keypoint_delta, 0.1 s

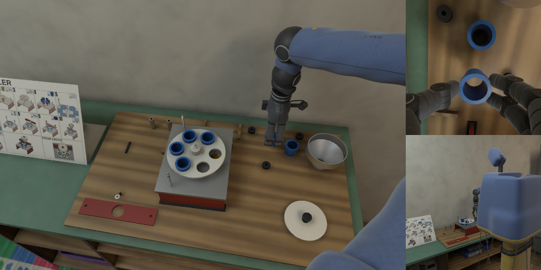R 205 800 616, 0 100 0, -12 0 -99, 38, tips 0 -30 176, 15 31 178, -15 30 178. Camera 907, -3 79 61, 100 4 0

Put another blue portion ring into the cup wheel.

R474470485499501484502501513t500515495i500488497m500487497
